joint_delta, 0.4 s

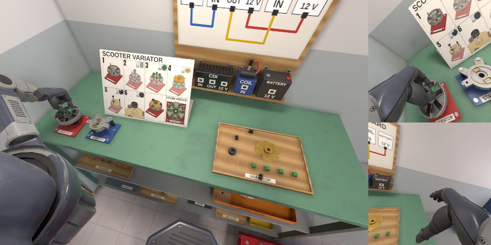R joints 97 50 -26 131 71 -100 27, 338 -408 1130, 46 15 -87, 81 -46 36, 96, tips 15 -12 123, 21 106 124, 4 106 125, -13 107 122, -28 104 102. L joints 74 54 -18 57 46 -87 -47, 409 652 907, 1 -5 -100, -100 -9 0, 2, tips 16 -34 124, 17 -57 126, 7 -45 63, -10 -43 56, -22 -41 51. Torso joints 568. Base. Head 18 52. Camera 104 24 1423, 59 19 -78, 31 -95 0

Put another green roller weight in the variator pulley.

L499491501486498517485498t503485495i501514495m500500500r500500500l501501501 B500500500 E500500
